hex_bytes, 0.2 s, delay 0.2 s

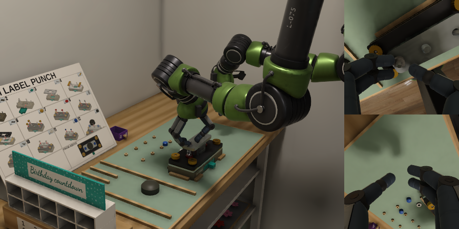R 176 519 1356, 0 100 0, 48 0 -88, 19, tips 0 -19 145, 12 18 146, -12 17 146. L 67 534 1114, 1 100 4, 92 -2 40, 19, tips 0 19 129, 12 -18 131, -12 -17 130. Base. Camera 630, 1 37 93, 100 -2 0

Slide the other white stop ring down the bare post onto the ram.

7FD8047FE800800800D8480080080080080080080080080099E87E8A681C7E46BAD8F800800800800800800800800800800800800
